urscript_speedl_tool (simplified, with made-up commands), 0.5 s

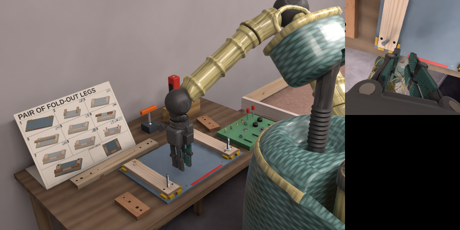R -7 742 1079, 1 100 1, 73 -1 69, 22. Camera 862, -2 46 89, 100 5 0

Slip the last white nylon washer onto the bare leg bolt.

speedl(in_tool([0.034, -0.089, 0.020, 0.00, 0.00, 0.00]), a=5)
rq_move(227)
